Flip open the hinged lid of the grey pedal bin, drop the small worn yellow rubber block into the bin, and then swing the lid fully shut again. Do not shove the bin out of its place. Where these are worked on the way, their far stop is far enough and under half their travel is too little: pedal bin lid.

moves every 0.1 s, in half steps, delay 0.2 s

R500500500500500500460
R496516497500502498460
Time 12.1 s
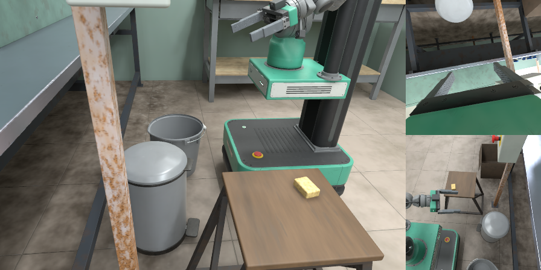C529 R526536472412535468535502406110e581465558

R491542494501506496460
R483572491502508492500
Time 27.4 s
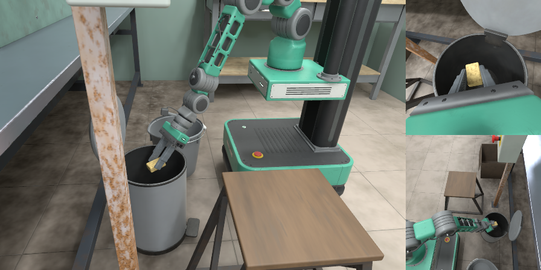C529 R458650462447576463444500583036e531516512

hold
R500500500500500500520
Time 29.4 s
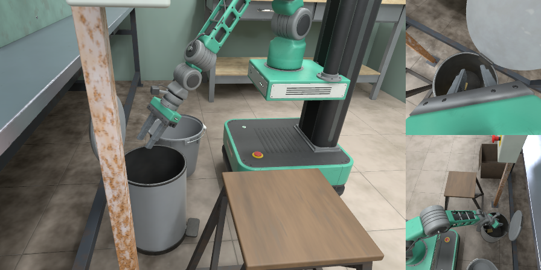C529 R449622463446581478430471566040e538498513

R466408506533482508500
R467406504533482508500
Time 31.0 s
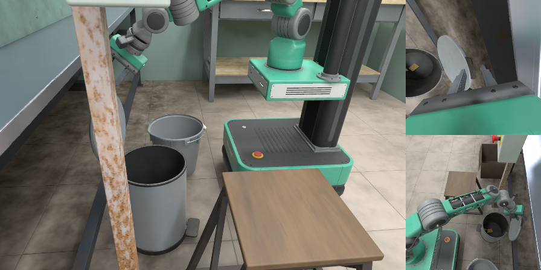C529 R423577467436577506424436508040e538494509

R498508500
R494524501
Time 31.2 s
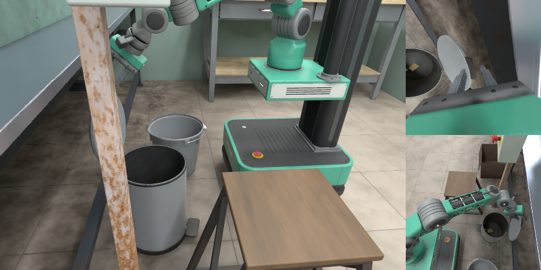C529 R423577467436577506424436508040e538494509

R490536500
R490542500
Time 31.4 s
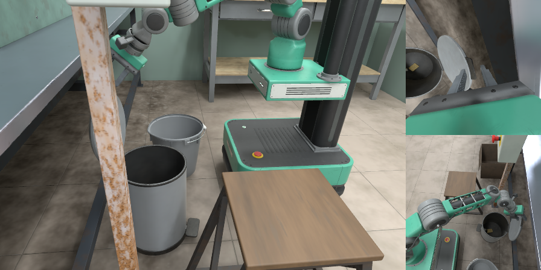C529 R422579467436577507424436508040e537496509

R496534499500500502500
R512524500501500504500
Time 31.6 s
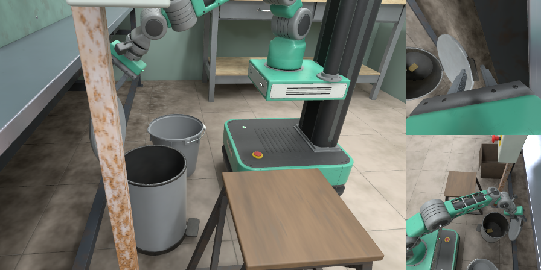C529 R421583467436577507424436508040e535498508

R529510497501500506500
R546508495501500506500
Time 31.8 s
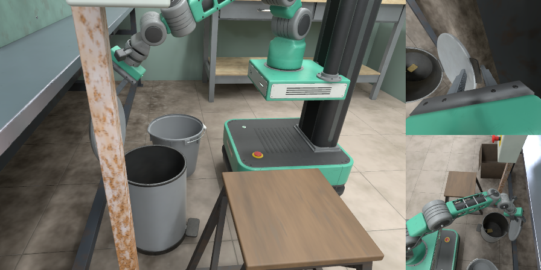C529 R422586467435576507425435508041e536499508

R560508493502500509500
R575510492502500513500
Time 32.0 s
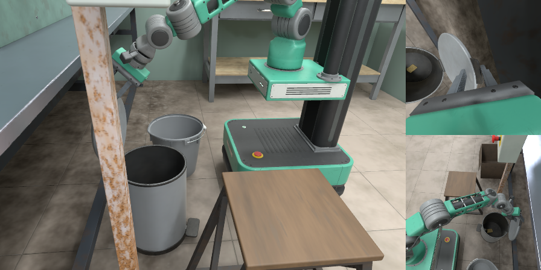C529 R426586466433574507426433508041e539496508

R585514492501500515500
R589520493503500515500
